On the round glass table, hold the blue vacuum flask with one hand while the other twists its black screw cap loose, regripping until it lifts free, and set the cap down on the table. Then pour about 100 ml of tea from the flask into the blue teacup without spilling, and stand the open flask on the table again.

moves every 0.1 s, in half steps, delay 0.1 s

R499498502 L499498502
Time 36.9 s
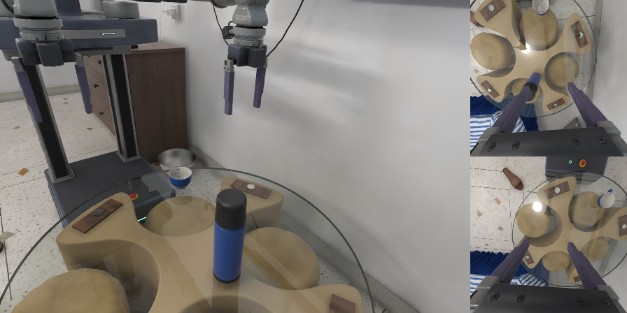C530 R413555380500600500577500564080e397492400 L506555405500600500577500564080e490492424

R504498501 L516498504500496494500
R508498501498498499500 L541496509501488485500
R516498502495498496500 L579492517502480471500
R525498503493496495500 L614486526501472458500
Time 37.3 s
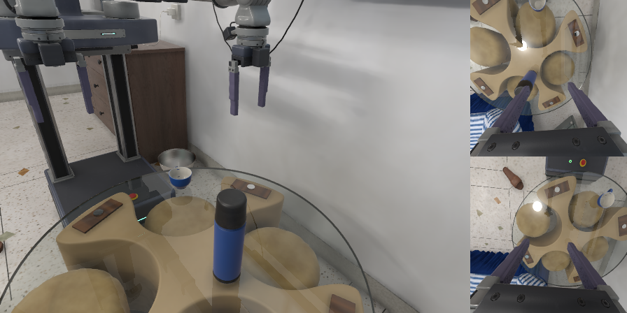C530 R415555380501600498576500565080e398492401 L516555407513599502570490571080e491492425

R533496504494496493500 L634476529498468448500
R535496503494494493500 L643464530495468445500
R537496503492494493500 L642452525491472443500
R539496504492494493500 L642440521488476440500
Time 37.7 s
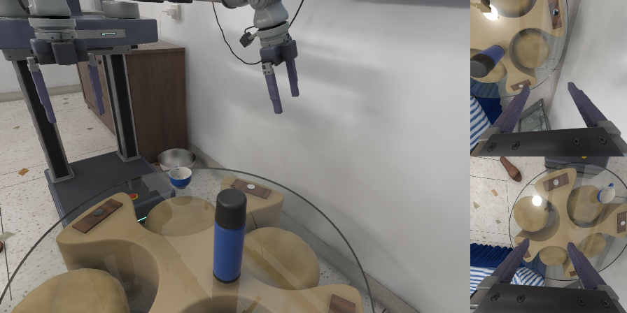C530 R421555381505600494574500567080e401493403 L540549412542590504550473583080e497493428

R544494508490494492500 L638428513485482439500
R547494507491492490500 L635416506482488440500
R550494508491492490500 L627406492480496439500
R554492510491492490500 L617396480477504440500
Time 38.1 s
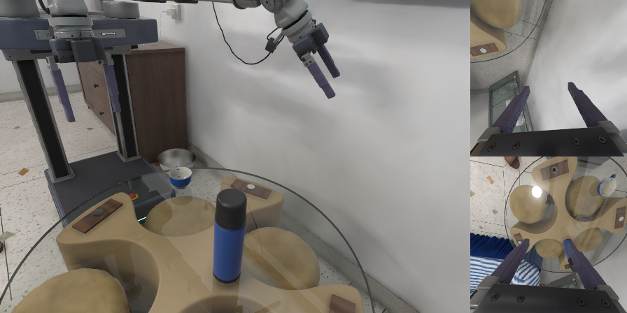C530 R430554382511599489570500571080e406493407 L567535413574568500530467590080e503493431

R560490512490492488500 L601390463475514441500
R565488516488490487500 L584388446474522445500
R566488518488490487500 L559390428473532452500
R569486521489490485500 L539396412474540456500
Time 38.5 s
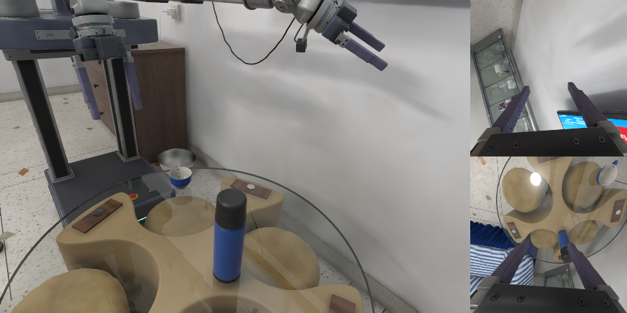C530 R445553385521596481565501576080e412492413 L585513401592532477533473591080e509492433

R569484521489490485500 L515404403474546460500
R569484526487488484500 L492412395477550466500
R570482529487488484500 L469418390477554470500
R568480530489490483500 L451424390478558473500
